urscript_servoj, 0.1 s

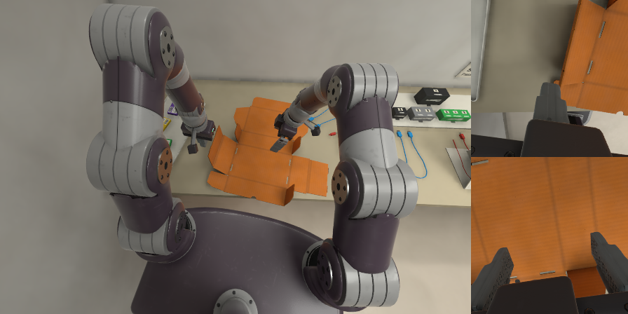R joints -12 45 15 87 29 32 -101, 498 -39 126, 1 26 -97, 100 -3 0, 94. L joints 5 21 19 121 5 12 -11, 392 216 171, 11 -1 -99, -2 -100 1, 0. Torso joints 750. Base. Camera 7 15 827, 47 10 -88, 22 -98 0
servoj([-0.2070, 0.7936, 0.2613, 1.5181, 0.5008, 0.5576, -1.7653]) # right
rq_move(0) # right
servoj([0.0918, 0.3708, 0.3345, 2.1108, 0.0856, 0.2124, -0.1952]) # left
rq_move(255) # left
set_torso([0.750])
set_base([0.000, 0.000, 0.0000])

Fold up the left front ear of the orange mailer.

servoj([-0.2101, 0.7773, 0.2677, 1.5357, 0.5078, 0.5462, -1.7711]) # right
servoj([0.0947, 0.3569, 0.3390, 2.1259, 0.0948, 0.2029, -0.2073]) # left
rq_move(254) # left
set_base([-0.011, 0.002, -0.0047])
